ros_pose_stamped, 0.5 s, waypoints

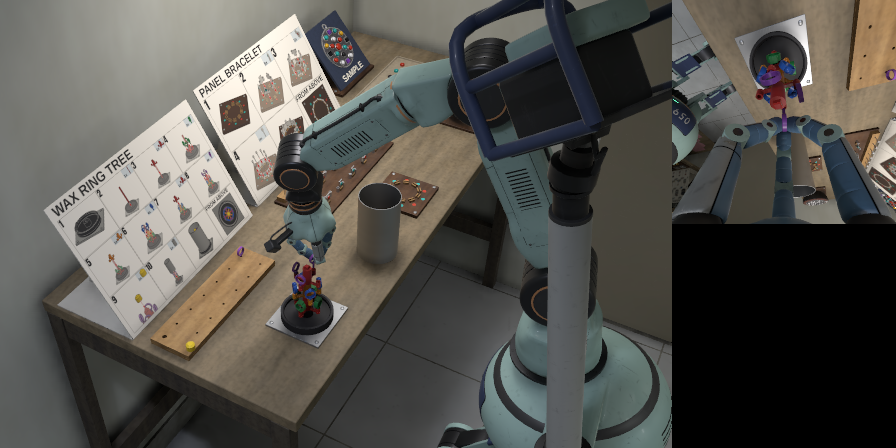R 403 1 147, -4 -21 -98, 63 -76 14, 2, tips 0 -8 146, 8 5 146, -9 5 146. Base. Camera -63 1022 1186, 29 -70 -65, -92 -39 1
pose: {position: {x: 0.4029, y: 0.0009, z: 0.1471}, orientation: {x: 0.938, y: 0.331, z: -0.051, w: 0.091}}
gripper: {position: 0.0023}
thumb: {thumb_x: 0.0000, thumb_y: -0.0083, thumb_z: 0.1461}
index: {index_x: 0.0079, index_y: 0.0048, index_z: 0.1464}
middle: {middle_x: -0.0086, middle_y: 0.0048, middle_z: 0.1461}
base: {forward: 0.0000, left: 0.0000, turn_left: 0.000}

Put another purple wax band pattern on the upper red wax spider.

pose: {position: {x: 0.4026, y: 0.0024, z: 0.1391}, orientation: {x: 0.936, y: 0.330, z: -0.056, w: 0.108}}
gripper: {position: 0.0008}
thumb: {thumb_x: 0.0000, thumb_y: -0.0077, thumb_z: 0.1457}
index: {index_x: 0.0077, index_y: 0.0040, index_z: 0.1457}
middle: {middle_x: -0.0080, middle_y: 0.0042, middle_z: 0.1457}
